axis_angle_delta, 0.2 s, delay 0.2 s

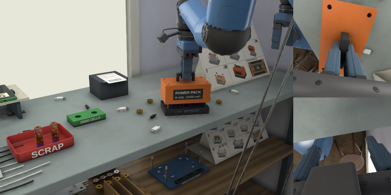R 351 -443 188, 0 0 -100, 0 -100 0, 94. L 419 19 126, 0 1 -100, 87 -49 0, 13. Base. Camera -272 706 417, 75 -56 -36, -60 -80 0

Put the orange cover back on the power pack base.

right position: 0.0 0.0 0.0
left position: 0.0 -0.1 -1.0; gripper: 0.7
base: 0.0 0.0 0.0
